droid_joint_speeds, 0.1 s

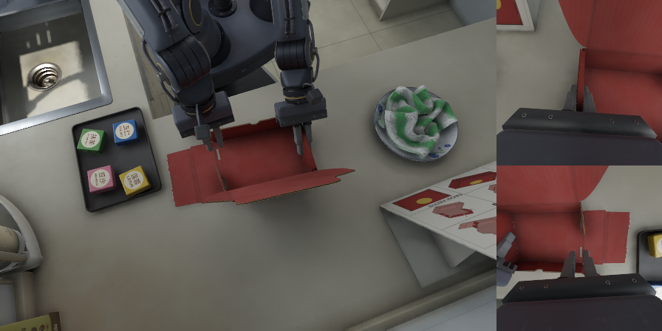R joints 44 -2 32 119 -23 46 20, 380 -323 93, 25 -2 -97, -35 -94 -7, 14. L joints -70 58 -37 102 -9 -1 33, 500 -147 26, 64 -30 -70, -43 -90 0, 9. Torso joints 393. Base. Camera 659 -453 748, -27 22 -94, 63 78 0

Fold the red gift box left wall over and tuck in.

[-0.10, -0.04, -0.07, 0.07, 0.43, 0.11, -1.21, 0.87, 0.04, -0.05, -0.21, 0.13, 0.09, 0.03, 0.05, 0.96, 0.001, 0.000, 0.000, 0.00]
